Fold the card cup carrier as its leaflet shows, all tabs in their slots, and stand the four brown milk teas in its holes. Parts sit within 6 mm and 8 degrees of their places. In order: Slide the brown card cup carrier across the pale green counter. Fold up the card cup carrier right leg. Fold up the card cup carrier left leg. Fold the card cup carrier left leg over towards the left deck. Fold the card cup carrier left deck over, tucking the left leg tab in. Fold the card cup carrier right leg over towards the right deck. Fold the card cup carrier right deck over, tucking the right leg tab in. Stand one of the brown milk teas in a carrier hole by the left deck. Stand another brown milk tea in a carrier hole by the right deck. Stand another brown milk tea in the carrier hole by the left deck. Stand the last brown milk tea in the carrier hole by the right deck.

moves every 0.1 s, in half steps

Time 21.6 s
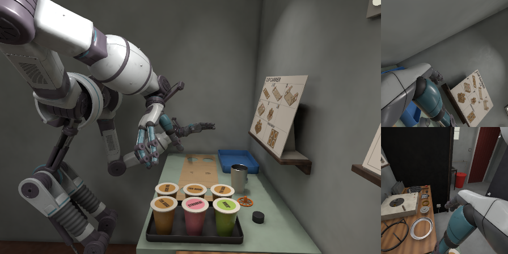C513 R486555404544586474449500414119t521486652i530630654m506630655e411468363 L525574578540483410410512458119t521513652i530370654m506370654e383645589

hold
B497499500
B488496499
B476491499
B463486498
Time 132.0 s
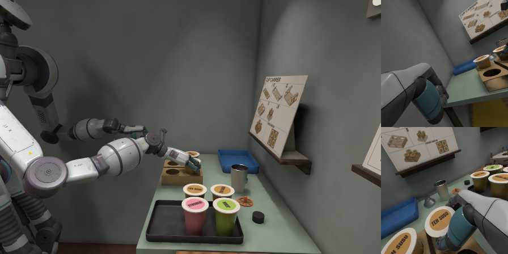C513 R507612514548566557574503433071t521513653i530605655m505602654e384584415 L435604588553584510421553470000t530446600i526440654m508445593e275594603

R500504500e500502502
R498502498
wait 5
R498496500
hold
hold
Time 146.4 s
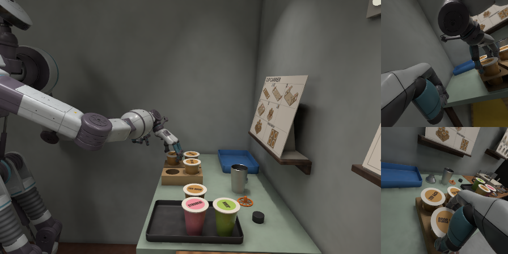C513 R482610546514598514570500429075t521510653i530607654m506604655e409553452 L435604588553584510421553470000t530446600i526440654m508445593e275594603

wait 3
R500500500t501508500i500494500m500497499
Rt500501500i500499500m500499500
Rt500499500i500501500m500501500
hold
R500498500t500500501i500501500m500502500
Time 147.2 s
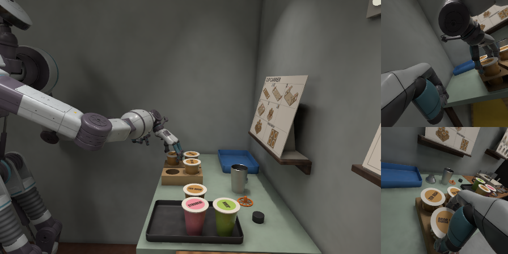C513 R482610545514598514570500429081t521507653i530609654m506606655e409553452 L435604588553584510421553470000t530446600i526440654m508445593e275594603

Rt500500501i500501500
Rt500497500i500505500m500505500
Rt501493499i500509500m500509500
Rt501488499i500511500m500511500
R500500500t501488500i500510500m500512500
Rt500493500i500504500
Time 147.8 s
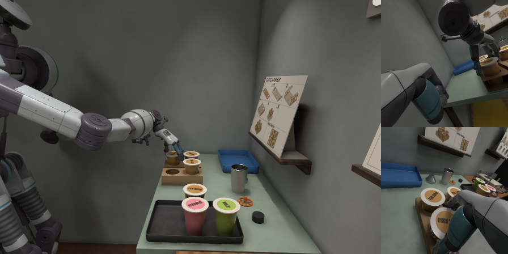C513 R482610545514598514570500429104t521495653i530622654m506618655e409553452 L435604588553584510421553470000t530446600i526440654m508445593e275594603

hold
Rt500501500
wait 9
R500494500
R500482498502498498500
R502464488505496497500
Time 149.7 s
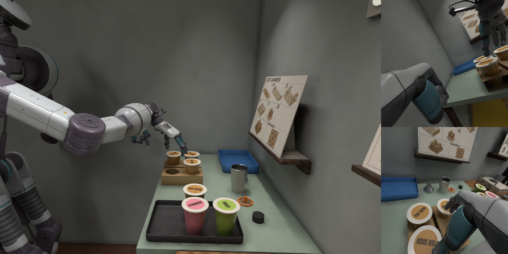C513 R486595531519595523576501435108t521494653i530622654m506622655e412550430 L435604588553584510421553470000t530446600i526440654m508445593e275594603

R529476387514488492500e485498361
R529484385514486492500e476496364
R529488385516486493500e467496366
R529494385516488493500e460496371
R529498385514488492500e455496378
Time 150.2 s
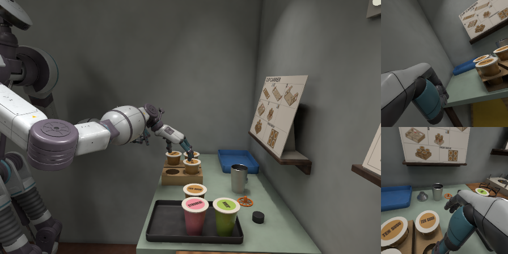C513 R494591501523590537583502444108t521494653i530622654m506622655e406549397 L435604588553584510421553470000t530446600i526440654m508445593e275594603

R531498386514488490500e450492383
R531502386514488490500e445490388
R529506383514488492500e442488394
R529506383516486493500e441486402
R531506384516486491500e441482410
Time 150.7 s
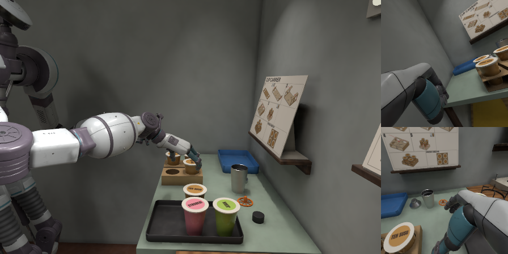C513 R500590475524584548588501453108t521494653i530622654m506622655e393546370 L435604588553584510421553470000t530446600i526440654m508445593e275594603

R531508386514488492500e443480421
R531508386511492494500e451478432
R529508394507496495500e461478444
R525512407
R519508428
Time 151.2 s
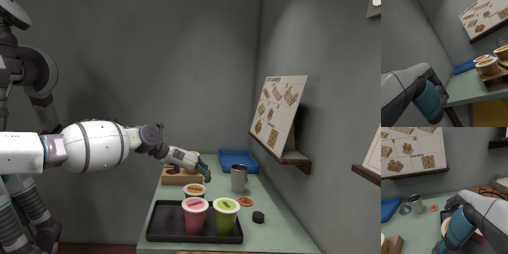C513 R507592447525579556591500460108t521494653i530622654m506622655e381540354 L435604588553584510421553470000t530446600i526440654m508445593e275594603

R516502446502500500500
R508504465
R505502485
hold
hold
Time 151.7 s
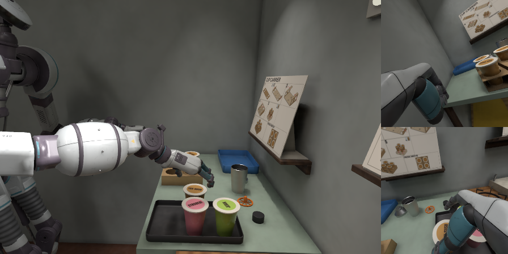C513 R509593441525579557591500460108t521494653i530622654m506622655e379539352 L435604588553584510421553470000t530446600i526440654m508445593e275594603

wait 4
R500502500
hold
hold
hold
R504516503
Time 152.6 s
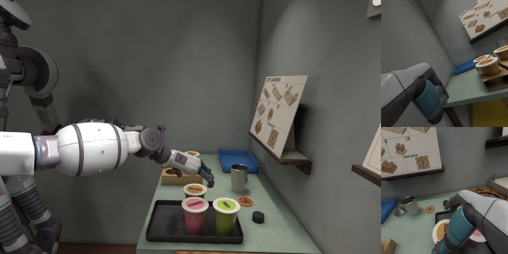C513 R509593441525579557591500459108t521494653i530622654m506622655e379539352 L435604588553584510421553470000t530446600i526440654m508445593e275594603

R505534505
R503554505e503520515
R504558503e500522512
R502556498e498522512
R498554500e498524512
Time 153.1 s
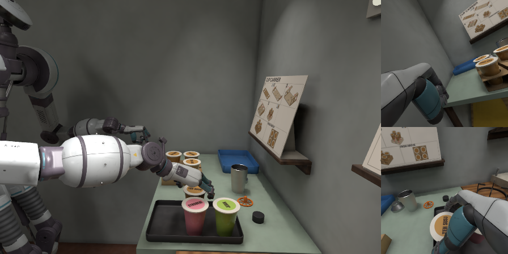C513 R510606441524579557592501460108t521494653i530622654m506622655e380544355 L435604588553584510421553470000t530446600i526440654m508445593e275594603

R500538500
R500528502
R500518500
R498510500
R500504500
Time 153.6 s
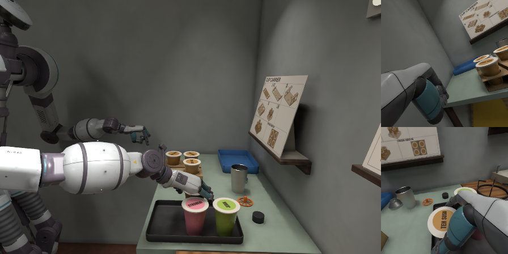C513 R510611442525579557591500460108t521494653i530622654m506622655e379547357 L435604588553584510421553470000t530446600i526440654m508445593e275594603

R500502500
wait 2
Rt500504500i500496500m500497500
Rt500508500i500492500m500493500
Rt500511500i500490500m500490500
Rt500511500i500490500m500489500
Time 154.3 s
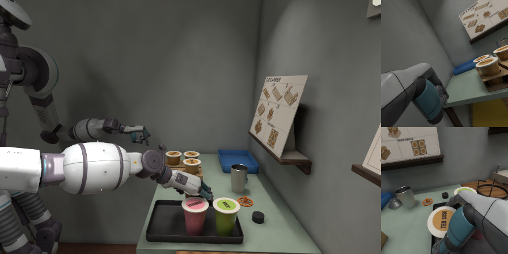C513 R510612442525579556591500460093t522501653i530614654m506616655e379547357 L435604588553584510421553470000t530446600i526440654m508445593e275594603

Rt500511500i500489500m500489500
Rt500511500i500489500m500489500
Rt500499500i500501500m500489500
Rt500504500i500497500m500501499
Rt501511500i500493500m500502499
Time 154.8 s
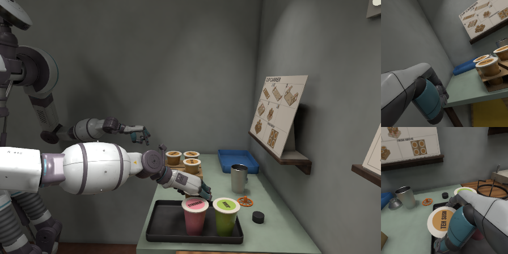C513 R510612441525579556591500460077t521509653i530607654m506604654e379547357 L435604588553584510421553470000t530446600i526440654m508445593e275594603

Rt501518499i500488500m500500499
Rt501516500m500497500
Rt501517499i499486500m500494500
Ri499485500
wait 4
R500498500
hold
hold
R498492500
R498480500500502500500t502518500i500487500
R497456504500506500500
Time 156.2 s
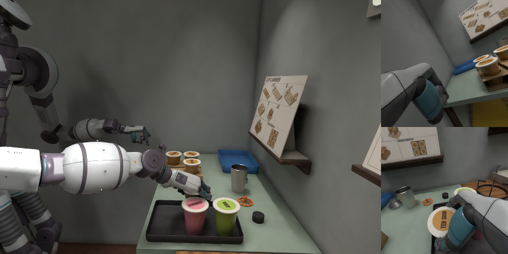C513 R510611442525579556591500459072t521511653i530605654m506603654e379547356 L435604588553584510421553470000t530446600i526440654m508445593e275594603

R496432509500510500500
R487420528500512500500e507484497
R474426554498514500500e513492508
R461442582498516500500e518508524
R454464597500516502500e523526539
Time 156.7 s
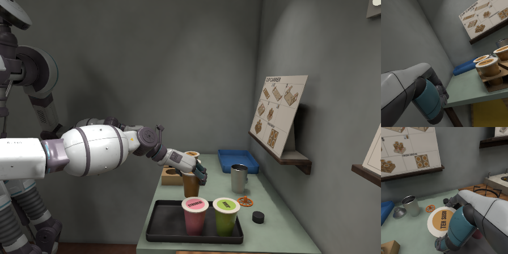C513 R506594451532579553586500449072t521511653i530605654m505603654e381545357 L435603588553584510421553470000t530446600i526440654m508445593e275594603

R450480605500516502500e526536549
R448488606500516500500t503518499e528538560
R448490606500516500500e531538567
R450494607500516500500e531538575
R452500609500514502500e534540583
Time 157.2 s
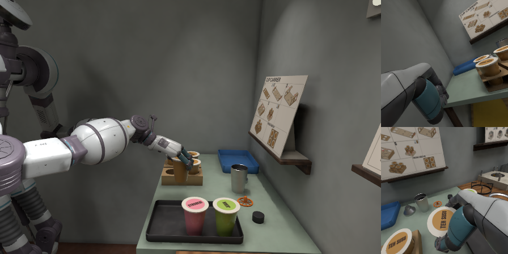C513 R494591476538579548578500437072t522511653i530605654m506603654e388555371 L435604588553584510421553470000t530446600i526440654m508445593e275595603

R453498611498514500500e532540591
R456500610498514500500e533538597
R458504610498514500500e530536603
R463504603500512500500e527528598
R471506592e521520585
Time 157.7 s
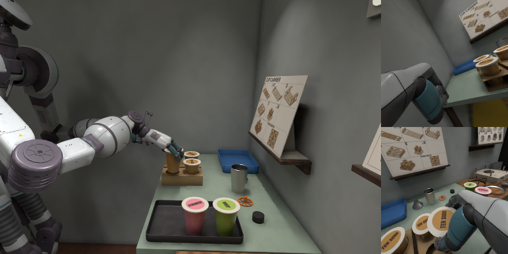C513 R484591503544579543570500429072t522511653i530605654m506603654e395564395 L435603588553584511421553469000t530446600i526440654m508445593e275595603

R481508574e515514566
R490506555e511510549
R496504534
hold
R498498502
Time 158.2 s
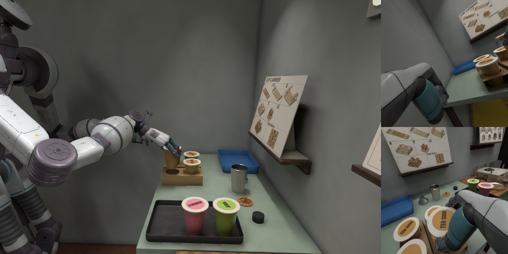C513 R482593515544579543569500428072t522511653i530605654m506603654e398566406 L435604588553584510421553469000t530446600i526440654m508445593e275595603

hold
R498498500
R500500500
R500508502500500498500
R499518504503500494500
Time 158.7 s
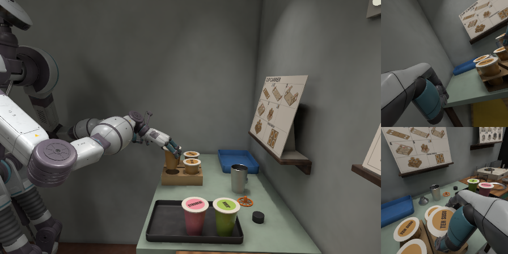C513 R482594515545578543569500428072t522511653i530605654m506603654e397566406 L435604588553584510421553470000t530446600i526440654m508445593e275594603

R497532504
R498538502e488512500
R500544500e490510500
R500546500e489512502
R498550500e487516502
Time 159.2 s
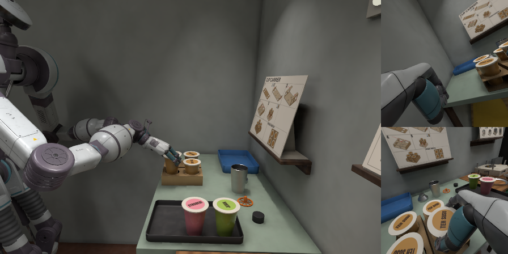C513 R482605516546577544569499428072t522511653i530605654m506603654e394570406 L435604588553584510421553470000t530446600i526440654m508445593e275594603

R498540500e489514502
R500526500
R498522498
R498512500
R498508500
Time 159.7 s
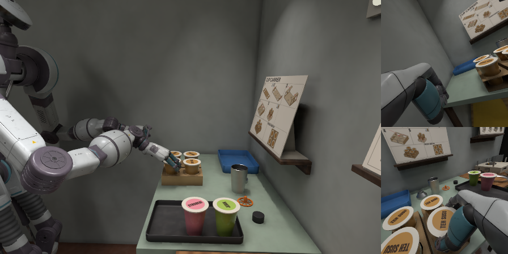C513 R482611515546577544569499428072t522512653i530605654m506603654e392573407 L435604588553584510421553470000t530446600i526440654m508445593e275594603

hold
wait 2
R498500502t501513500i499490500m500497500
Rt500504500i500497500m500499500
Rt500499500i500500501m500501500
Ri501500500
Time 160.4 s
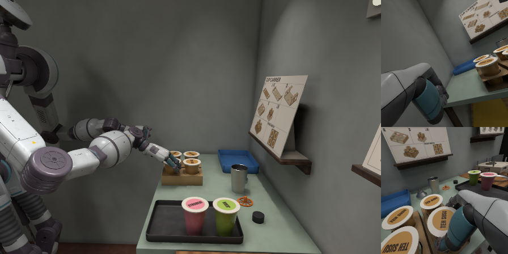C513 R482612515546577544569499428075t521510653i530608654m505604654e392573407 L435604588553584510421553470000t530446600i526440654m508445593e275594603

Rt500499500m500501500
Ri500499500m500501500
Rt501497500i499502500m500503500
Rt501494500i499506500m500508500
Rt501489500i499509500m500511500
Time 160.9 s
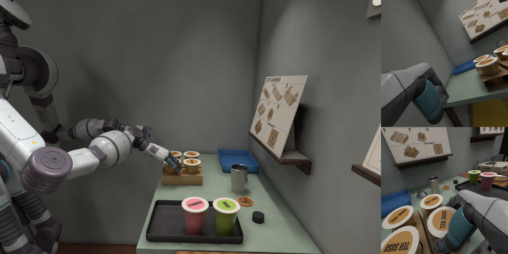C513 R482612516546577544570499428082t522507653i530611654m505608654e392573407 L435604588553584510421553470000t530446600i526440654m508445593e275594603

Rt500489500i500512500m500511500
Rt499490500i500511500m500510500
hold
Ri501500500
Ri500497500
hold
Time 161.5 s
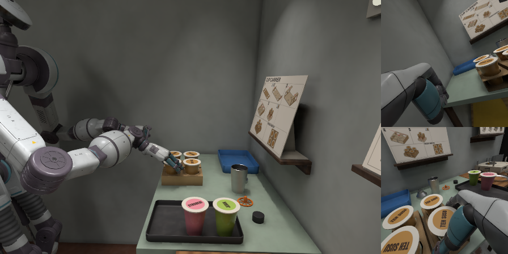C513 R482612516546577544570499428109t521493653i530622654m505622654e392573407 L435604588553584510421553470000t530446600i526440654m508445593e275594603

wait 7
R500498500
R500490500
R498476498
R495454493e510482488
R489434484e514476478
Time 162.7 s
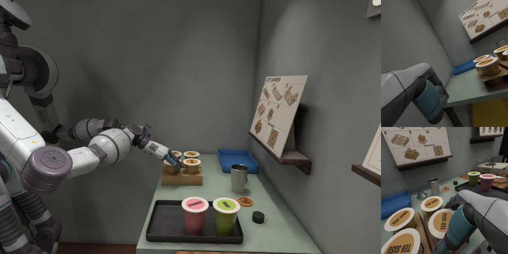C513 R481608515546577544570499428109t521493653i530622654m505622654e393572406 L435604588553584510421553470000t530446600i526440654m508445593e275594603

R478424465e507474459
R463428447e496478442
R451438432e485482428
R443452423e474484418
R440470416e465488412
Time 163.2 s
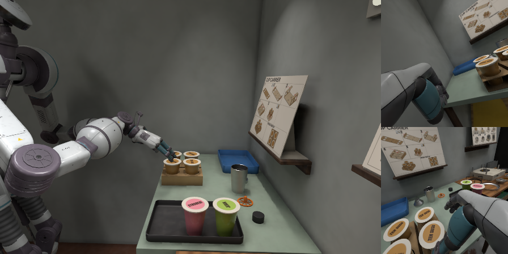C513 R473592504547577544569499428109t521493653i530622654m505622654e391567391 L435604588553584510421553470000t530446600i526440654m508445593e275594603

R438478414e459486411
R436488413e453486410
R438494416e447484411
R445498423e450484420
R453500435e455482433
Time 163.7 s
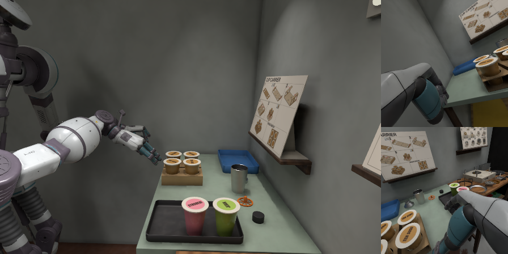C513 R456587481547577544569499428109t521493653i530622654m505622654e379563369 L435603588553584510421554470000t530446600i526440654m508445593e275594603

R464504451
R476500465
R485502481
hold
hold
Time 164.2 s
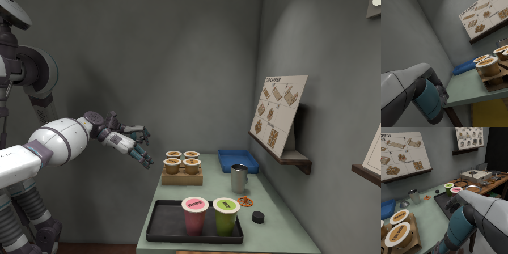C513 R450588474546577544570499428109t521493653i530622654m505622654e373561361 L435604588553584510421553470000t530446600i526440654m508445593e275594603

R502500500
hold
hold
hold
hold
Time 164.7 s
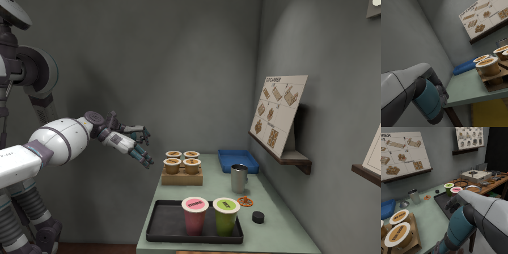C513 R450588474546577544570499428109t521493653i530622654m505622654e373561361 L435604588553584510421553470000t530446600i526440654m508445593e275594603

hold
hold
hold
hold
hold
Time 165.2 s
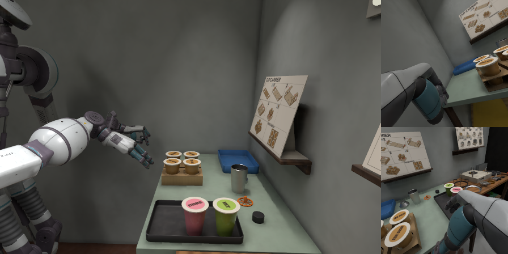C513 R450588474546577544570499428109t521493653i530622654m505622654e373561361 L435604588553584510421553470000t530446600i526440654m508445593e275594603

done
